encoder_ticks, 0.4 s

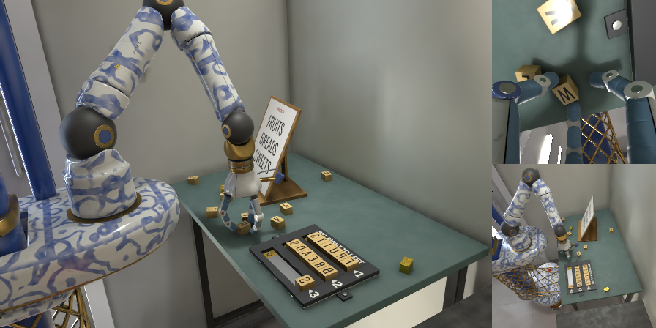R joints -29 42 -48 135 67 33 66, 368 -77 28, 0 0 -100, -77 -64 0, 44, tips 0 -30 147, 26 15 146, -26 15 147. Torso joints 530. Base. Camera 7 -851 523, 40 84 -36, 88 -46 -8
1720,2526,1499,3587,2816,2419,2796,44,0,-30,147,26,15,146,-26,15,147,530,0,0,2048

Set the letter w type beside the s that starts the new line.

1727,2529,1509,3588,2827,2414,2786,36,0,-25,147,22,13,146,-22,13,147,530,0,0,2048
